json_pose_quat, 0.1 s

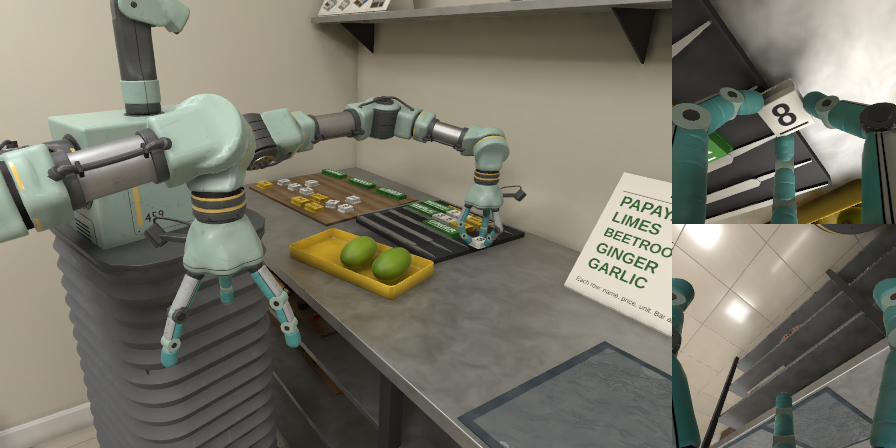R 440 -110 188, 0 0 -100, 0 100 0, 142, tips 0 -82 147, 71 41 147, -71 41 147. L 356 686 45, 0 0 -100, 97 -25 0, 37, tips 0 26 146, 24 -14 146, -24 -13 146. Base. Camera 898 -383 523, -66 66 -36, 71 70 0
{"right": {"position": [0.440, -0.110, 0.188], "rotation": [0.001, -0.001, -1.000, 0.000], "gripper": 0.142, "thumb": [0.000, -0.082, 0.147], "index": [0.071, 0.041, 0.147], "middle": [-0.071, 0.041, 0.147]}, "left": {"position": [0.356, 0.686, 0.045], "rotation": [0.001, -0.790, -0.613, 0.000], "gripper": 0.037, "thumb": [0.000, 0.026, 0.146], "index": [0.024, -0.014, 0.146], "middle": [-0.024, -0.013, 0.146]}, "base": [0.000, 0.000, 0.000]}

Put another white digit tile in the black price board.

{"left": {"position": [0.348, 0.688, 0.037], "gripper": 0.023, "thumb": [0.000, 0.021, 0.144], "index": [0.013, -0.010, 0.142], "middle": [-0.013, -0.009, 0.142]}}
